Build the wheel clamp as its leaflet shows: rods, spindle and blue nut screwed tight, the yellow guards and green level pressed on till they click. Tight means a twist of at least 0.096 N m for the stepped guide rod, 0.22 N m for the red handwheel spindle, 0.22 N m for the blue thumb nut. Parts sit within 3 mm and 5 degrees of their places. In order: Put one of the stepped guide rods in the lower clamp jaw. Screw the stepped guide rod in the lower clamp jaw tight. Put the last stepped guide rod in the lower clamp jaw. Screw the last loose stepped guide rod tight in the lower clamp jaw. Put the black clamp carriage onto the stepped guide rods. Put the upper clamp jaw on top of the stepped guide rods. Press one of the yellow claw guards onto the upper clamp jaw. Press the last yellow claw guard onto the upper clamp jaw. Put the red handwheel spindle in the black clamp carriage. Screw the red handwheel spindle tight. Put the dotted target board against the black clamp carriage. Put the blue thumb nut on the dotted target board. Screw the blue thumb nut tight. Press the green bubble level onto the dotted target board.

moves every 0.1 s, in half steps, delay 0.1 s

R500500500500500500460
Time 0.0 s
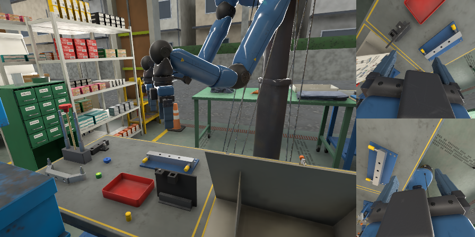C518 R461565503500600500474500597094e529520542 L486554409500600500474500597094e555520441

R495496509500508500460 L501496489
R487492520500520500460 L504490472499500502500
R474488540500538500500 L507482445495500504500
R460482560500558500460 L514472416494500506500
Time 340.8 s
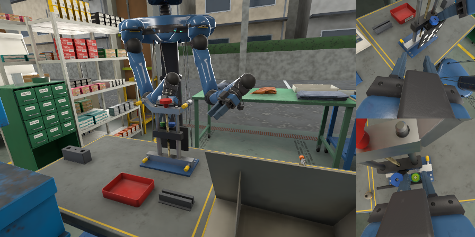C518 R477574467478580444407500537032e449564557 L535567462426562473469503595044e550563545

R507454540496498499500
R492458553494496499500
R474460572488496500500
R464458583482494499500
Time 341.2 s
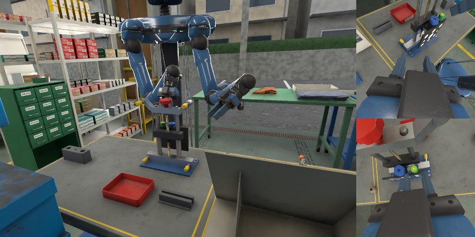C518 R478564476479578441407502536032e449565560 L535567462426562473469503595044e550563545

R461458588480494496500
R467464575484494497500
R478476551490496498500
R489488526494498501500
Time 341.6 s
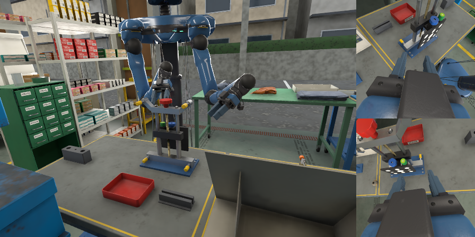C518 R470555494484570431405509530060e440571574 L535567463426562473469503595044e550563545

R497496507
hold
hold
hold
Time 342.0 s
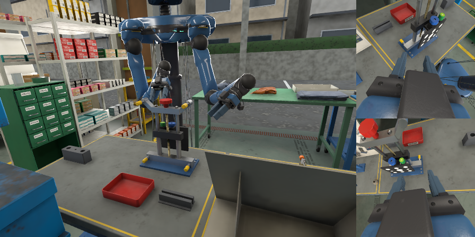C518 R469554497485568429405509529060e438571577 L535567462426562473469503595044e550563545

hold
hold
hold
hold
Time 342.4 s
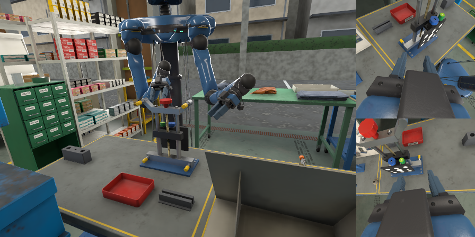C518 R469554497485568429405509529060e438571577 L535567462426562473469503595044e549563545

hold
hold
hold
hold
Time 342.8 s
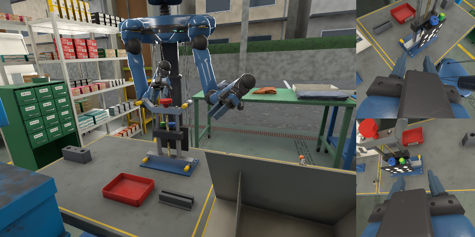C518 R469554497485568429405509529060e438571577 L535567462426562473469503595044e549563545

done
